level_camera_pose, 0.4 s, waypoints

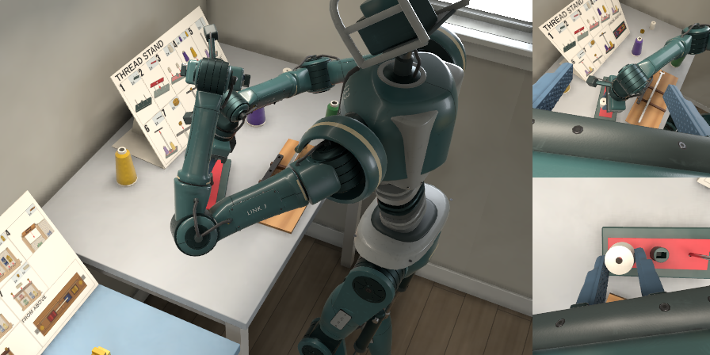R -148 1267 1363, -37 93 -4, -15 -2 99, 32. L -99 918 1280, -3 57 82, 99 14 -6, 110. Base. Camera 1404, 1 69 72, 100 -1 0
R463817591463593496485498599032 L475730570497557582599514494110 B500500500

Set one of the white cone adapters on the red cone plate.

R464826591463593496485498599000
